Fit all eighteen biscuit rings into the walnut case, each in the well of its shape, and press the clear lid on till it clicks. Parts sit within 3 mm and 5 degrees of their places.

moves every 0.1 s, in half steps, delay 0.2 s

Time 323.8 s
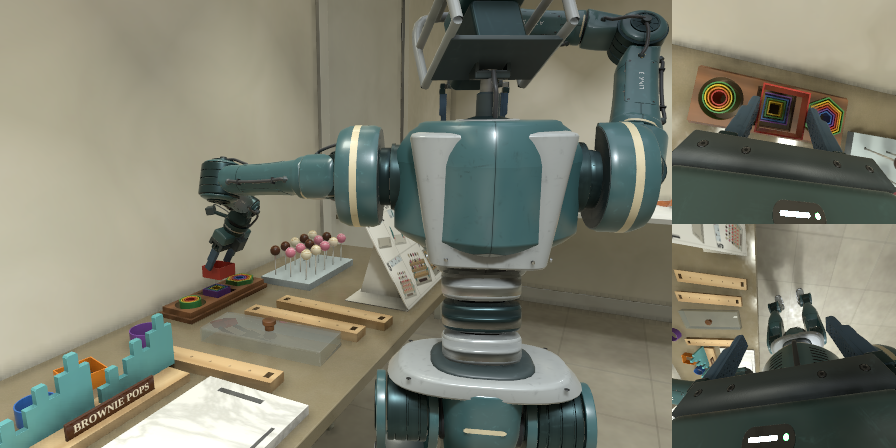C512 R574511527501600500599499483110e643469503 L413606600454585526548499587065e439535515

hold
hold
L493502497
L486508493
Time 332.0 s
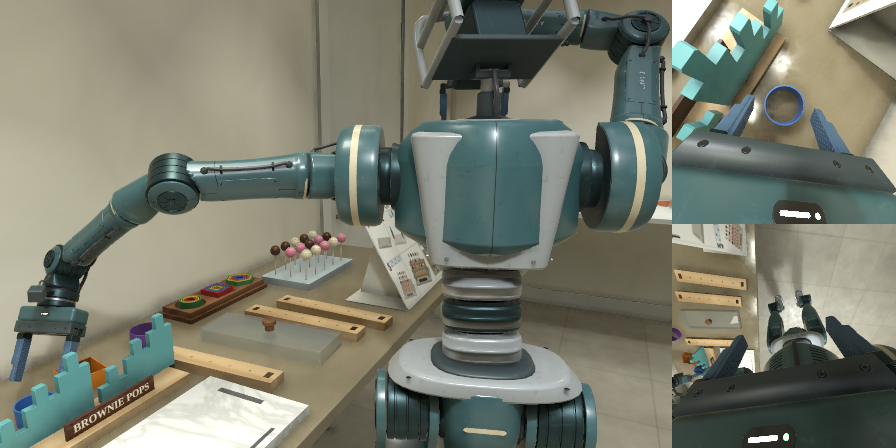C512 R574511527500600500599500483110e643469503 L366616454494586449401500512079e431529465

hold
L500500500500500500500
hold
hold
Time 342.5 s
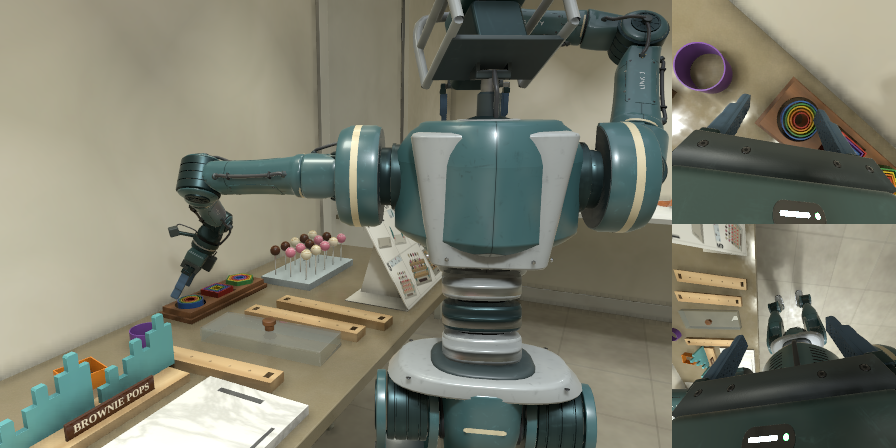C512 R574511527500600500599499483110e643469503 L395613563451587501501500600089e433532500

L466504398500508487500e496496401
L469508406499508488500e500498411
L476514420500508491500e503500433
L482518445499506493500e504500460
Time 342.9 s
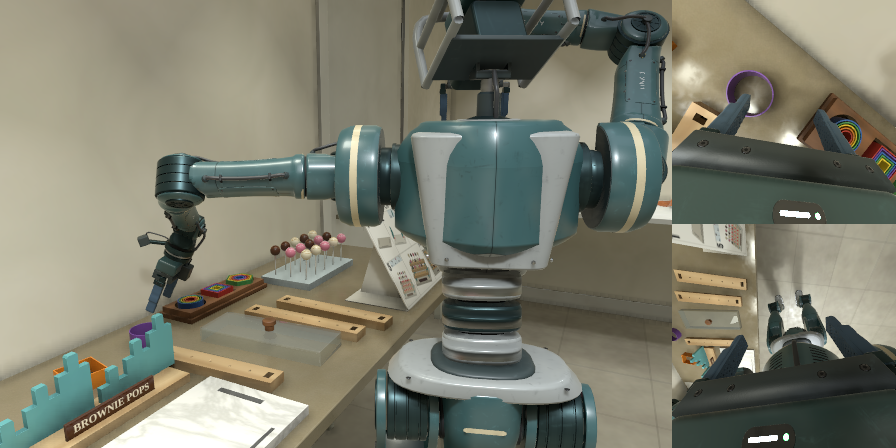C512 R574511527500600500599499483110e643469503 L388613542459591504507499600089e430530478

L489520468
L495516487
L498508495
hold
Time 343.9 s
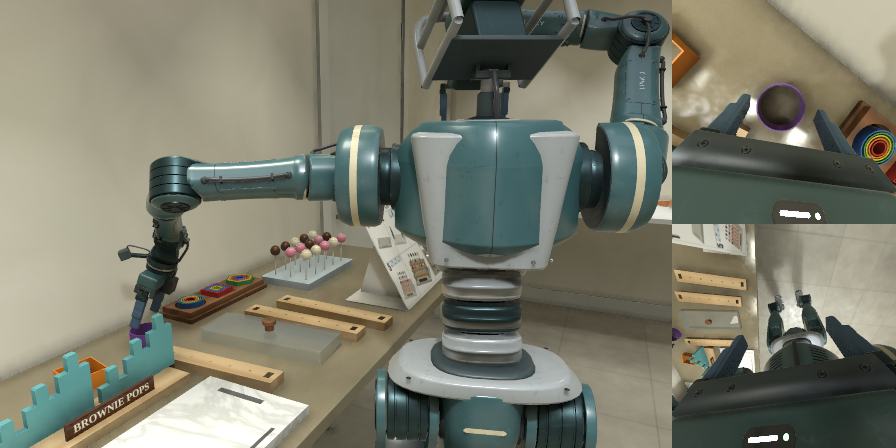C512 R574511527501600500599499483110e643469502 L385618532463593505511499599089e430530469

L498524499
L499524497
L501520498
L500514500
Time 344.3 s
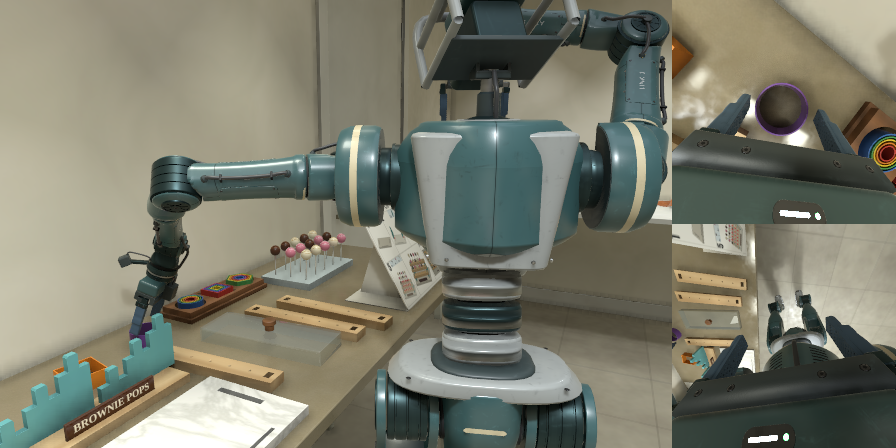C512 R574511527501600500599499483110e643469502 L385622532463593505511499599089e430530471

L500510500
hold
hold
hold
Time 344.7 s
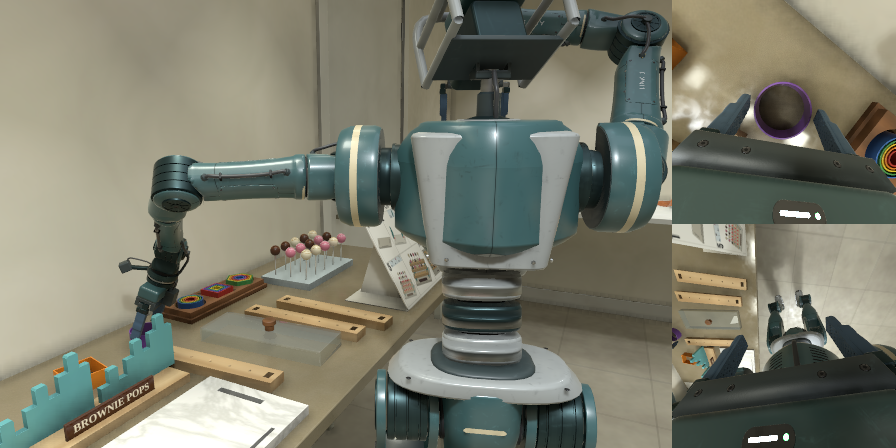C512 R574511527501600500599499483110e643469502 L385625531463593505511499599089e430530473

L500500500500500500485
hold
hold
hold
hold
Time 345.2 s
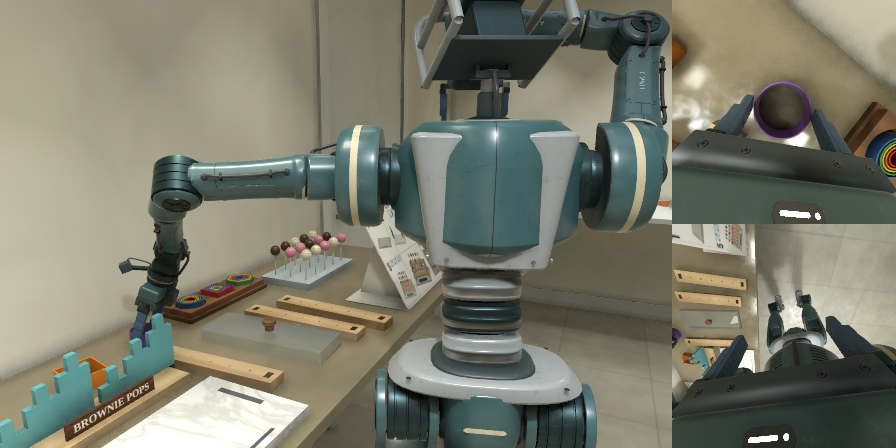C512 R574511527501600500599499483110e643469502 L385625531463593505511499599077e430530473

L500500500500500500496
L500492500
L500478500
L504460511
L509442524500502500500
L516440550500504500500
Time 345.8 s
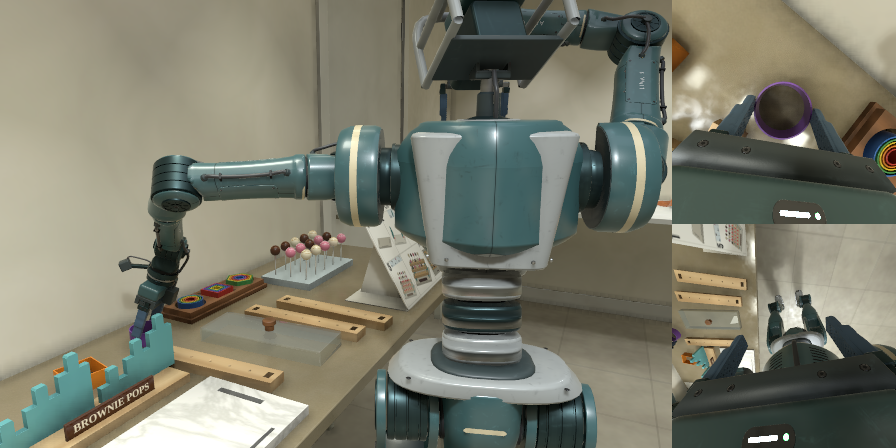C512 R574511527501600500599499483110e643469502 L385623532463593505511499599077e430530472

L524454576500506500500e499504535
L530476596500508500500e499510564
L530490605500510500500
L531498603500510500500
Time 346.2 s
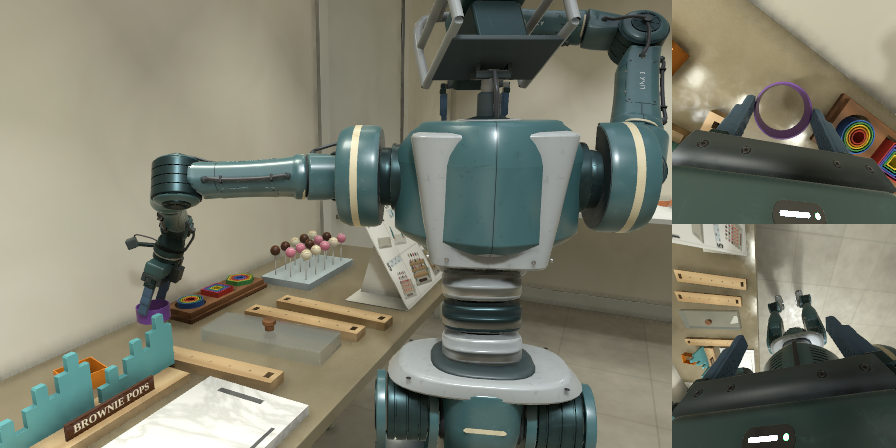C512 R574511527501600500599499483110e643469502 L388612541463593506513499599077e430530473

L532500601500508500500
L530502591502508501500
L525504578502506501500
L519508558500504500500
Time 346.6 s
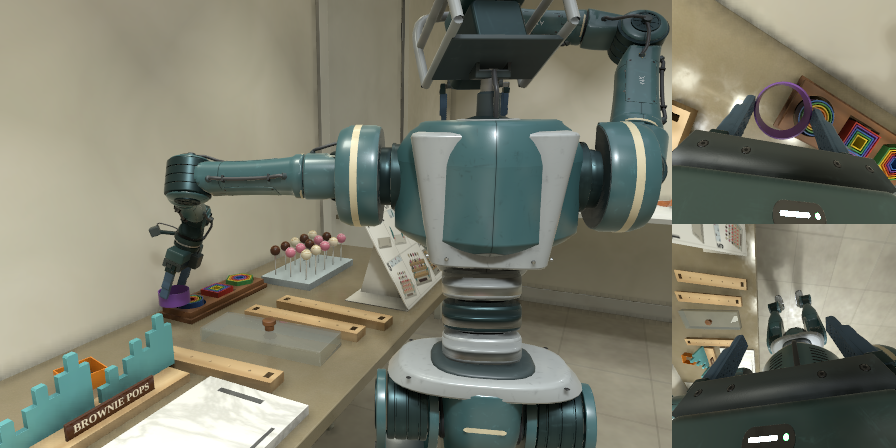C512 R574511527501600500599499483110e643469503 L394611562464593508520499598077e431531491

L511510538500504500500
L507508519
L501504507
hold
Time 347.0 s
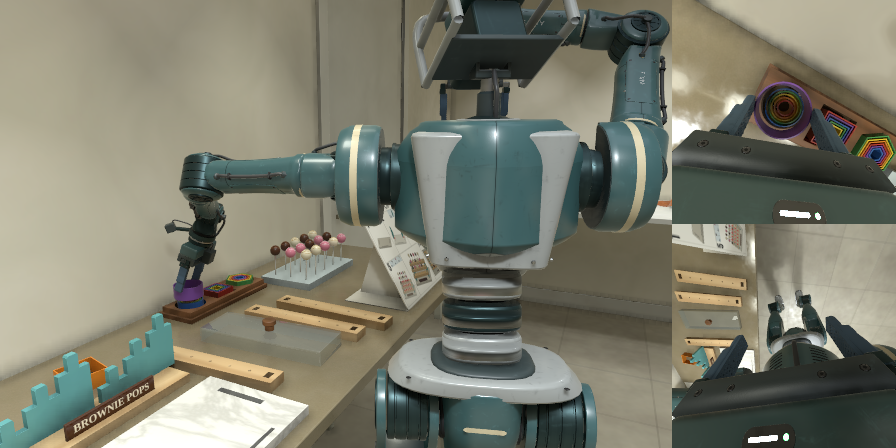C512 R574511527501600500599499483110e643469502 L398613575464593509523499597077e434531503

hold
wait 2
L501500498
L499504497
L499508497
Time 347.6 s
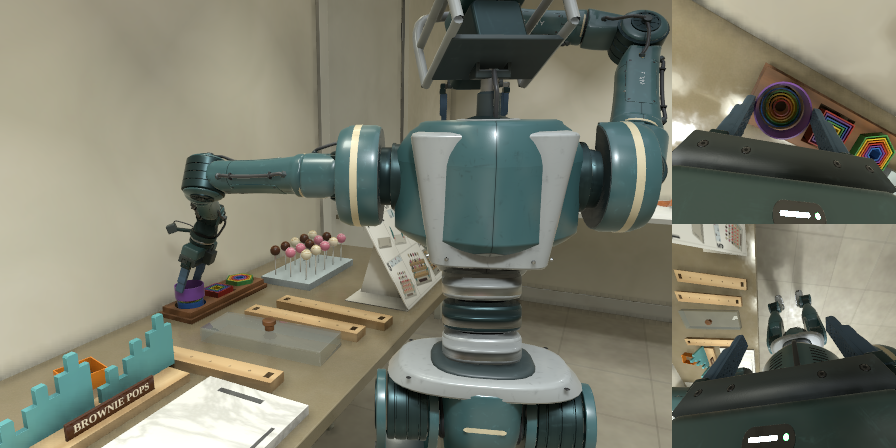C512 R574511527500600500599499483110e643469503 L398613576464593510524499597077e434532504

L500510500
L500510500
L500512500
L500512500
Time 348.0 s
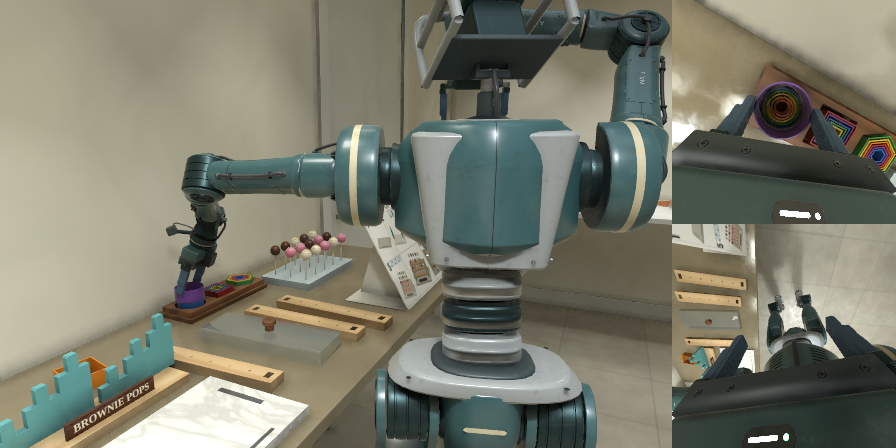C512 R574511527501600500599499483110e643469503 L398615576464593510524499597077e434532504

L500512500
L500512500
L500512500
L500510500
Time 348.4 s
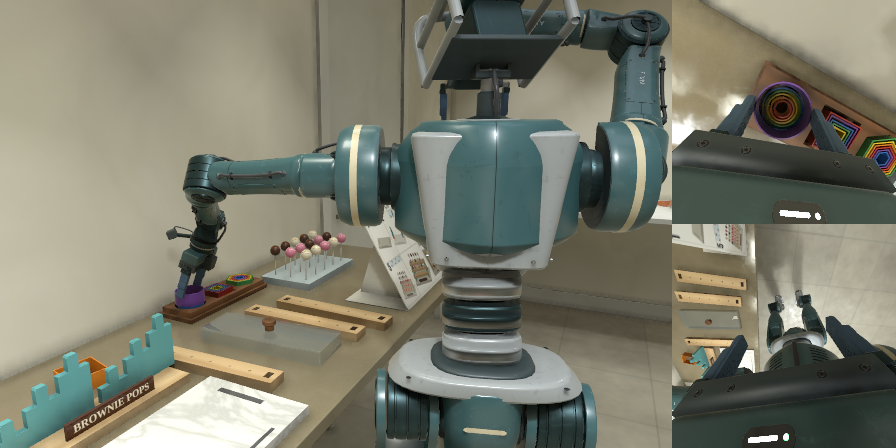C512 R574511527501600500599499483110e643469503 L398617576464593510524499597077e435532505

L500510500
L500510500
L500512500
L500512500
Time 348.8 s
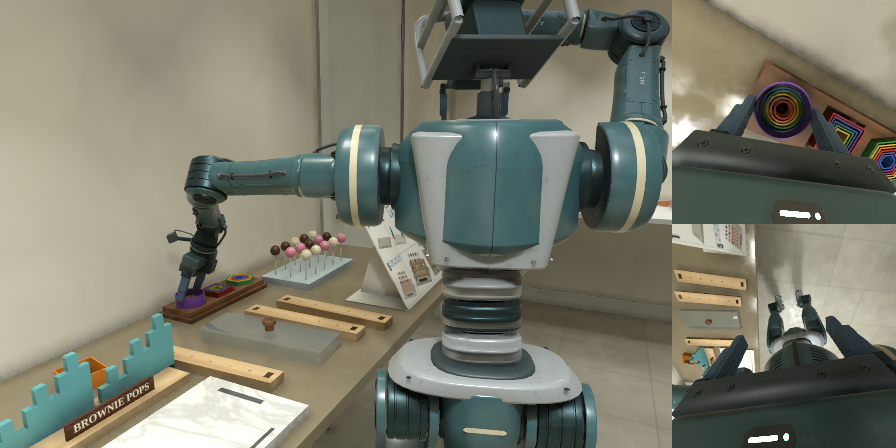C512 R574511527501600500599499483110e643469503 L398619576464593510524499597077e435533506

L500512500
L500510500
L500510500
L500510500
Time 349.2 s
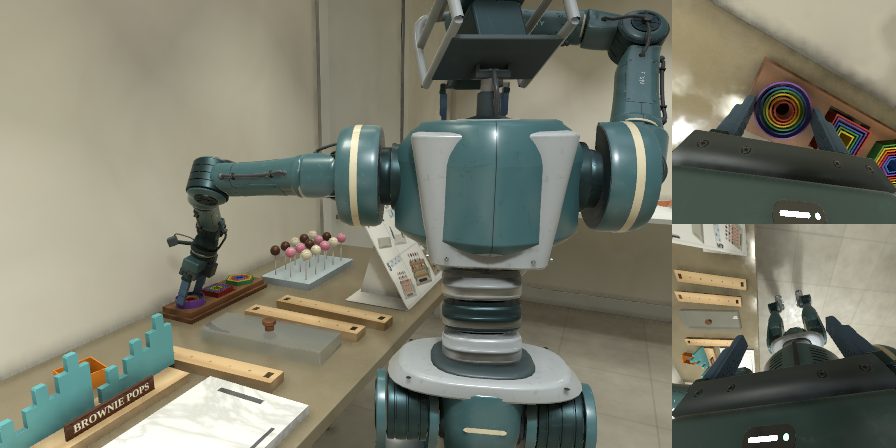C512 R574511527501600500599499483110e643469503 L398622576464593510524499597077e436534508

L500508500
hold
L500502500
hold
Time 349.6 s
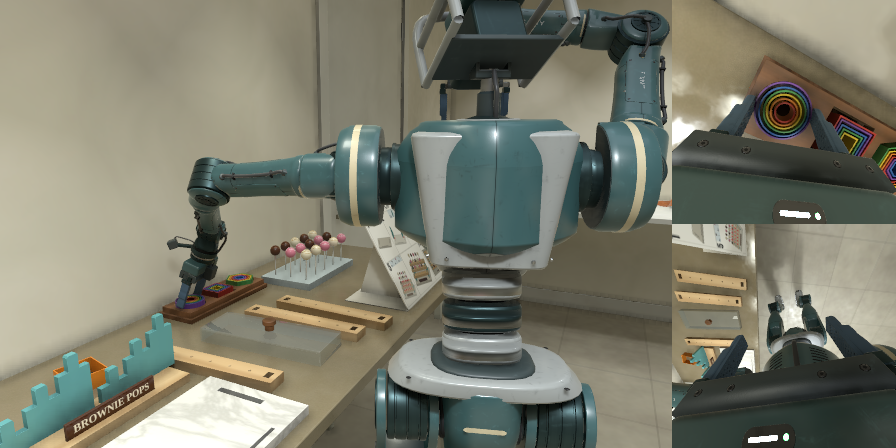C512 R574511527500600500599499483110e643469503 L398624576464593510524499597077e436534509

hold
L500502500500500500510
L500502500500500500508
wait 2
L500492500
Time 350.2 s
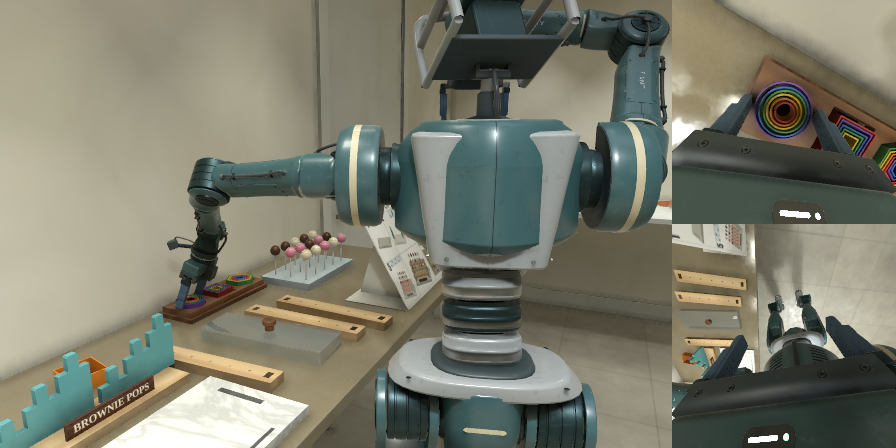C512 R574511527501600500599499483110e643469503 L398624576464593509524499597085e436534509

L500478500
L496458489500496500500
L489438471499490502503
L481440442500480504500
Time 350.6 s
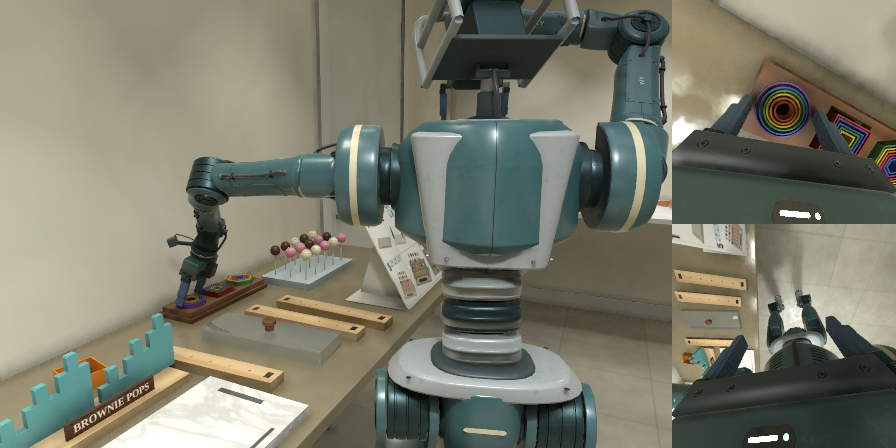C512 R574511527501600500599499483110e643469503 L398621576464593510524499597085e436534508

L472458414500470504500
L466480393500462504500
L465494386500460504500e489498420
L465500386499460506500e494500424
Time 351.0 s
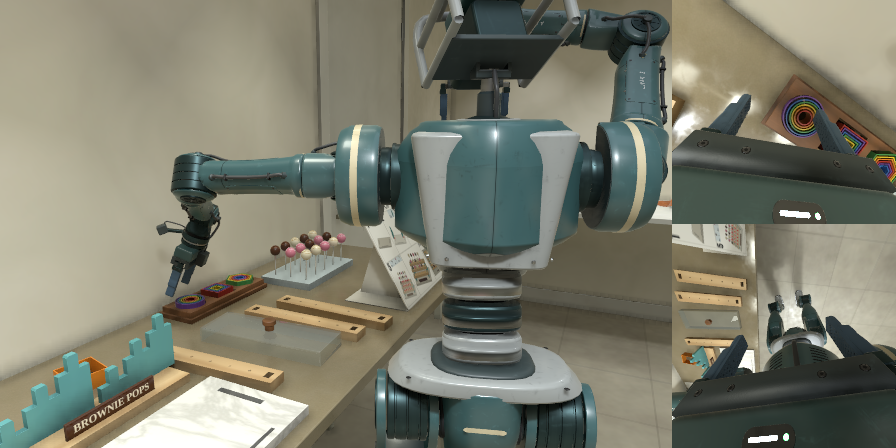C512 R574511527500600500599499483110e643469503 L395611565461592505511500599088e432531495

L465502386499460506500e497502428
L464500388499460506500e499498431
L463500385497462505500e502496435
L463500385496462505500e504496444
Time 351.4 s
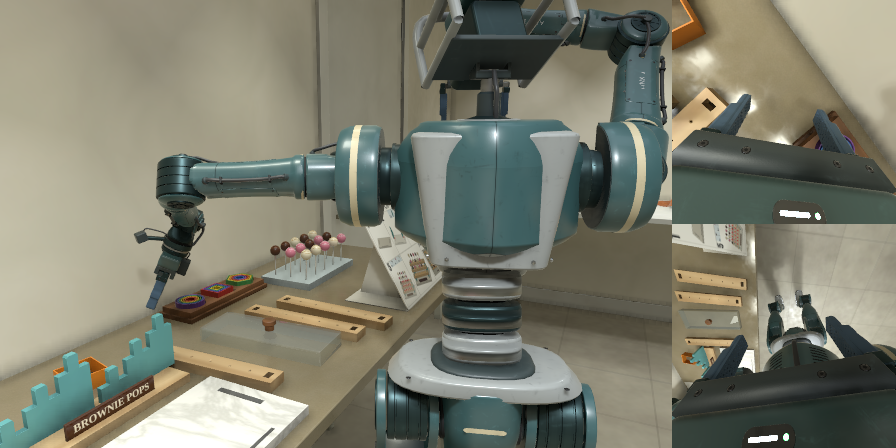C512 R574511527501600500599499483110e643469502 L387610538458590492479499598088e430530479

L465500386497460505500e505496447
L464500388497460505500e507496452
L463500385495460506500e508496455
L464502388496462505500e509498462
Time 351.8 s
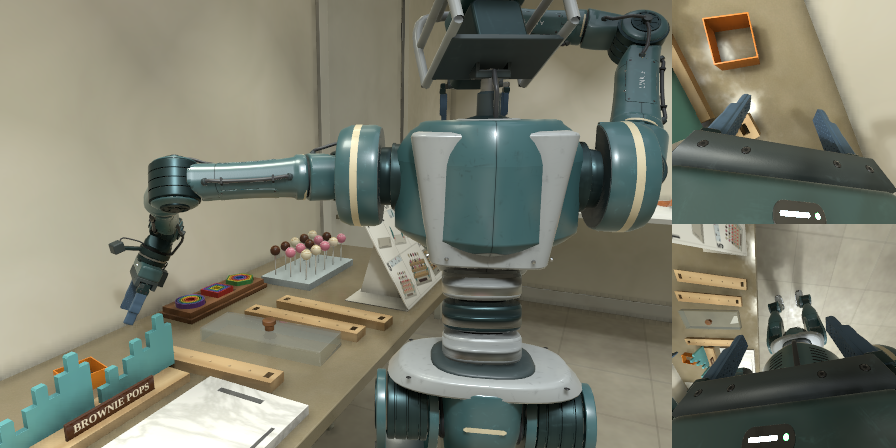C512 R574511527501600500599499483110e643469503 L379610515458588478452499588088e431530467

L464504388496462505500e506498469
L468512403496466505500e507506481
L475526422496472503500
L484532450499482502500
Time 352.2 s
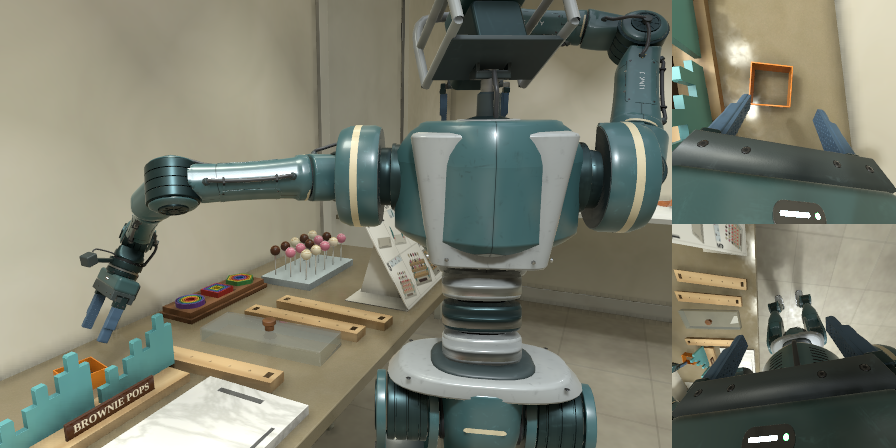C512 R574511527500600500599500483110e643469502 L372611491463586465430500571088e432529458

L492528474499492502500
L497520492
hold
hold
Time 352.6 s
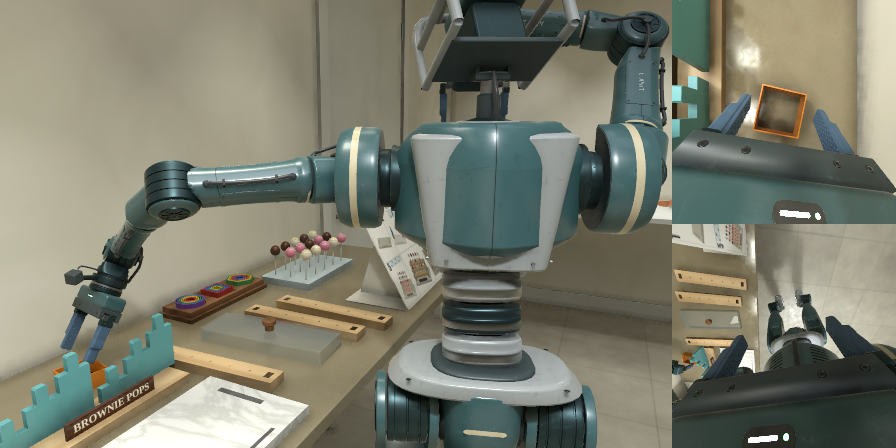C512 R574511527500600500599500483110e643470502 L369617482466585460422499563088e432531458

hold
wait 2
L500506500
L500514500
L502522501500502500500
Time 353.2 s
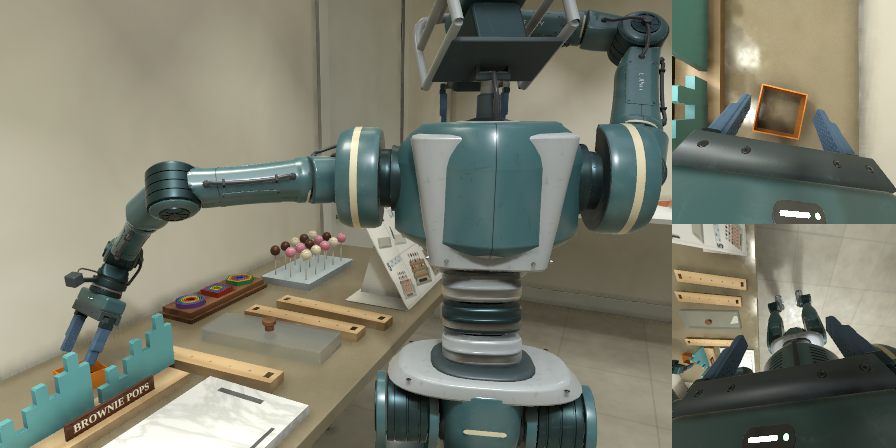C512 R574511527501600500599499483110e643470502 L369617482466585460423499563088e432531458

L501526503
L500524500
L500520500
L500514500
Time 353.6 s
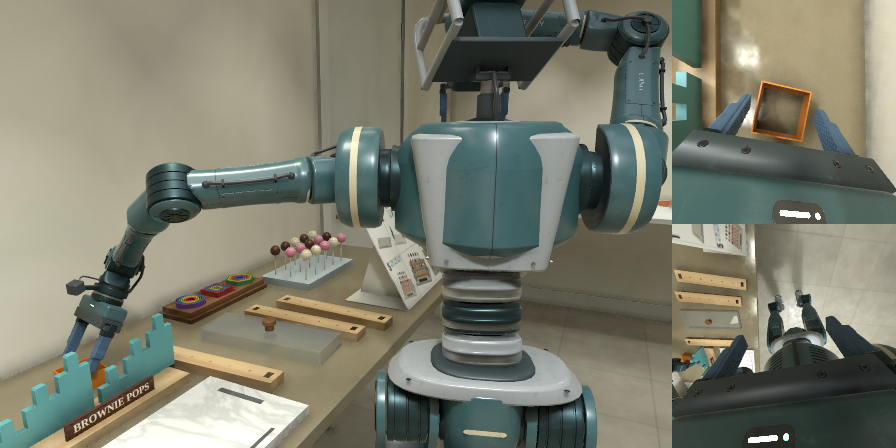C512 R574511527500600500599499483110e643470502 L369622482466585460423499564088e432533460

L499508502
L500504500
hold
hold
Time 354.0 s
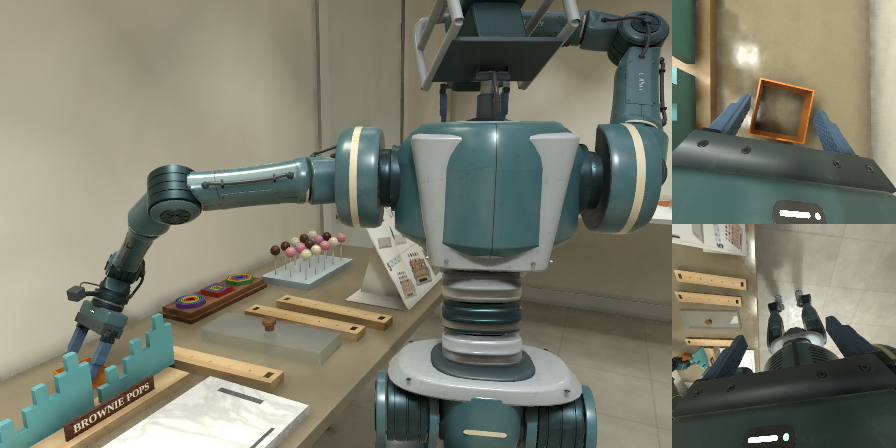C512 R574511527500600500599499483110e643470502 L369625482466585460423499564088e431534462

L500500500501500498484
hold
L500500500500500500500
hold
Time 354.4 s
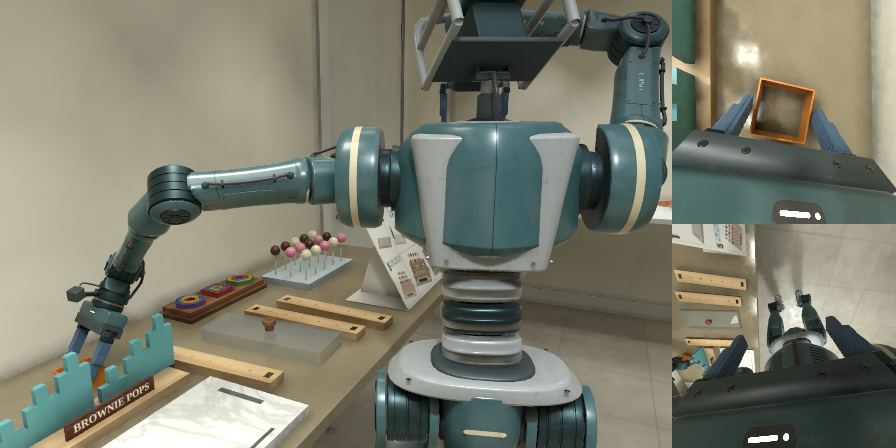C512 R574511527500600500599499483110e643470502 L369625482467585460423500564078e431534462

hold
L500500500500500500496
L500498500
L500486500
L501470503
L508450517e505484480
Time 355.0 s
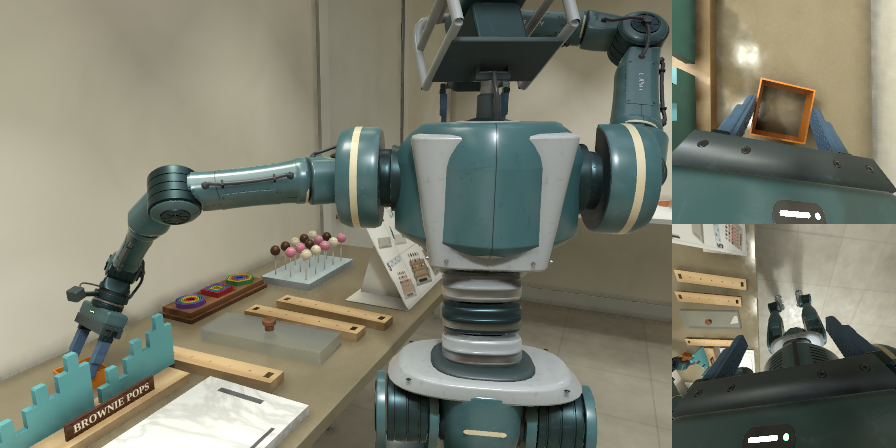C512 R574511527501600500599499483110e643470502 L369625482466585460423500564075e431534462

L513436537e502488487
L522446566
L530468587
L536486601500504500500
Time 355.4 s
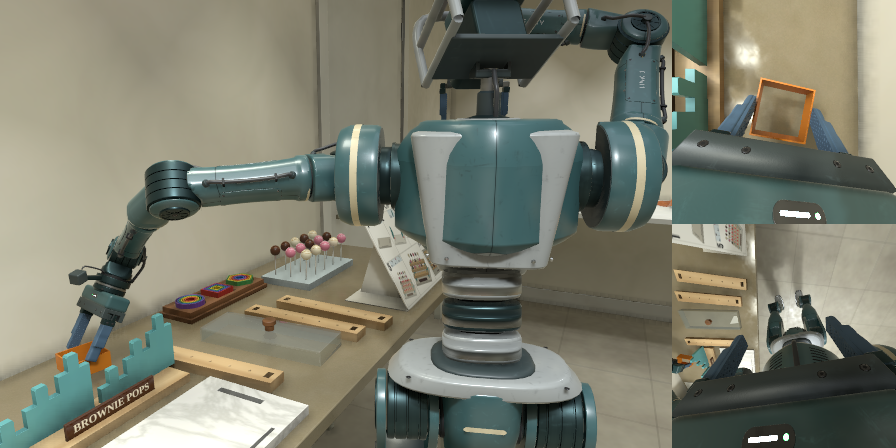C512 R574511527501600500599499483110e643469503 L371615486466586460423499564075e432531459

L535496603500508500500
L535500599500520500500e495506553
L533500593500530500500e496506540
L532500591500538500500e498504537
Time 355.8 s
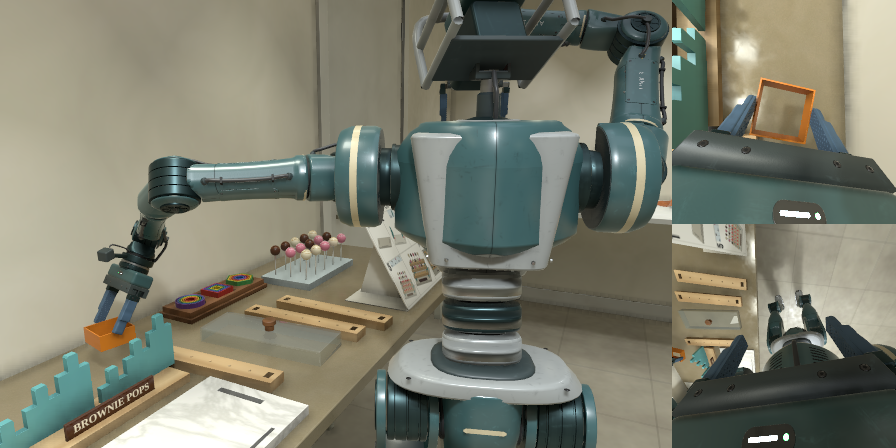C512 R574511527501600500599499483110e643469502 L377611505465585461425500566075e430530469

L533502589500538500500
L532500591500538500500
L531500590500538500500
L531500590500538500500
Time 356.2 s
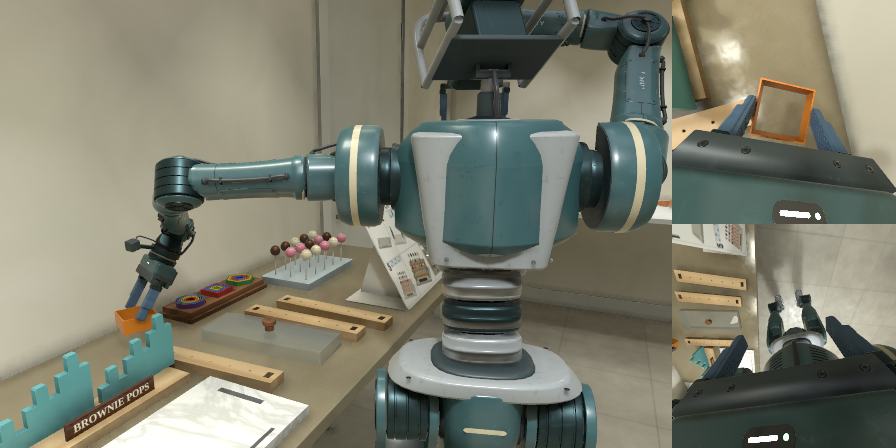C512 R574511527501600500599499483110e643469502 L384611524457585470443500582075e430531477

L533500589503538499500
L532500591503538499500
L531500590500538500500
L531500590500538500500
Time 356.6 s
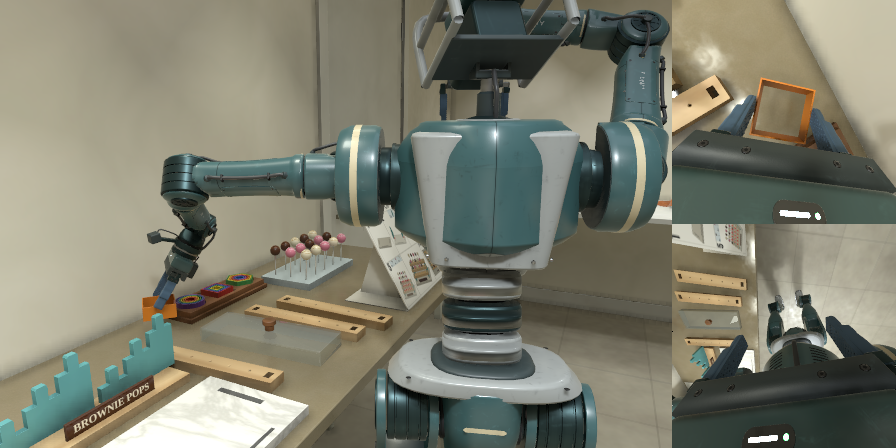C512 R574511527501600500599499483110e643469502 L391611543451585483467500594075e430531486

L532500591500538500500
L532498591500538500500
L532498591502538501500
L532500588502538501500
